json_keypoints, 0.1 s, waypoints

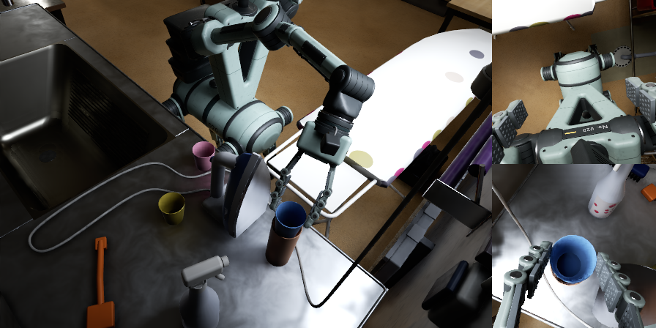R 716 -516 190, 15 -60 -79, -97 -24 0, 57. L 334 -9 316, 0 0 -100, 0 -100 0, 116. Camera 867 -852 715, -42 50 -76, 71 70 7
{"right": {"points": [698.4, -444.3, 284.4, 753.4, -507.0, 189.9, 678.6, -525.5, 190.1]}, "left": {"points": [333.5, -9.1, 436.2, 333.5, -77.2, 316.3, 333.5, 58.8, 316.1]}}

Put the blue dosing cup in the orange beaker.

{"right": {"points": [698.1, -445.1, 265.1, 751.8, -507.9, 170.5, 679.9, -525.9, 170.6]}, "left": {"points": [333.4, -9.3, 436.3, 333.5, -77.5, 316.4, 333.4, 58.5, 316.1]}}
